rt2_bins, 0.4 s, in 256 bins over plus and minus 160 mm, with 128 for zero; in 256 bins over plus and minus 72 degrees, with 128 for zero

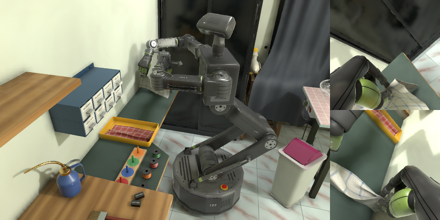R 437 -326 840, 14 -5 -99, 35 94 0, 0, tips 14 38 124, 17 54 125, 7 44 65, -10 42 58, -22 41 53. L 282 -267 838, 14 -4 -99, 36 93 1, 0, tips 14 -37 123, 17 -52 124, 7 -45 65, -10 -42 58, -22 -41 52. Base. Camera 352 1298 1574, -3 -85 -53, -100 3 0

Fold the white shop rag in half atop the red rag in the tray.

0 139 165 167 128 128 129 255 128 128 128 128 127 128 128 128 128 128 128 128 128 128 128 139 163 168 128 129 129 255 128 126 128 127 129 128 128 128 128 128 128 128 128 128 128 128 128 128
